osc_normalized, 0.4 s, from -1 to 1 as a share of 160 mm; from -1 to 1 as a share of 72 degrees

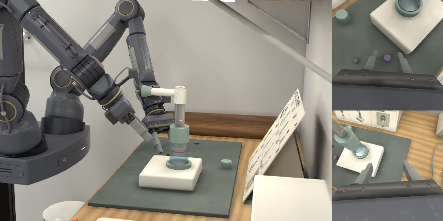R 494 -235 998, 60 29 -74, 43 -90 0, 74. L 471 87 863, 45 -45 -77, -71 -70 0, 46. Base. Camera 896 -1514 1343, -25 94 -21, 96 26 1

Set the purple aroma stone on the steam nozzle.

[0.000, 0.000, 0.000, 0.000, 0.000, 0.000, -0.35, 0.012, -0.015, -0.133, 0.000, 0.000, 0.000, 0.23, 0.000, 0.000, 0.000]
